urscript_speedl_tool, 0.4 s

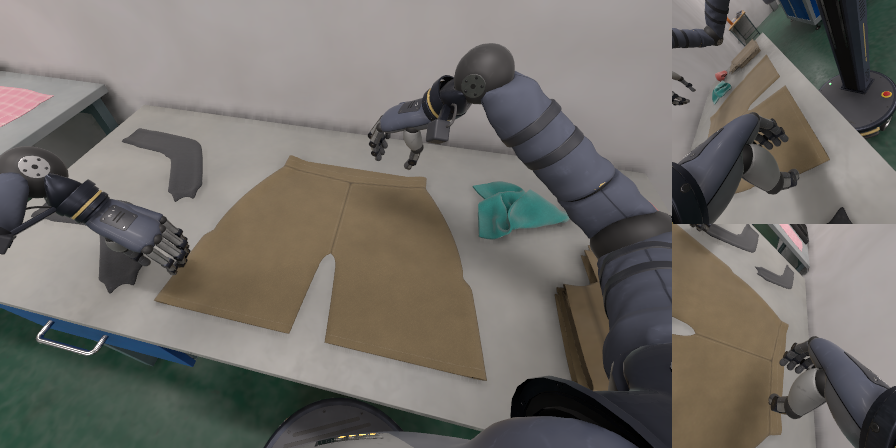R 117 381 466, 8 99 12, -85 1 52, 47, tips 15 17 124, 21 79 126, 4 80 125, -12 81 122, -27 83 109. L -335 479 279, 0 100 1, -97 0 22, 46, tips 15 -18 124, 21 -78 125, 4 -80 125, -12 -81 122, -27 -83 109. Base. Head -12 52. Camera 1357, 0 79 62, 100 0 0

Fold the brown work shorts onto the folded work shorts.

speedl(in_tool([0.003, 0.187, 0.059, 0.00, -0.13, -0.04]), a=5) # right
rq_move(117) # right
set_thumb([0.000, 0.000, 0.000]) # right
set_index([0.000, 0.000, 0.000]) # right
set_middle([0.000, 0.000, 0.000]) # right
set_ring([0.000, 0.000, 0.000]) # right
set_little([0.000, 0.000, 0.000]) # right
speedl(in_tool([-0.001, -0.001, 0.011, -0.02, 0.00, 0.00]), a=5) # left
rq_move(116) # left
set_thumb([0.000, 0.000, 0.000]) # left
set_index([0.000, 0.000, 0.000]) # left
set_middle([0.000, 0.000, 0.000]) # left
set_ring([0.000, 0.000, 0.000]) # left
set_little([0.000, 0.000, 0.000]) # left
set_base([0.000, 0.000, 0.000])
set_head([0.00, 0.00])
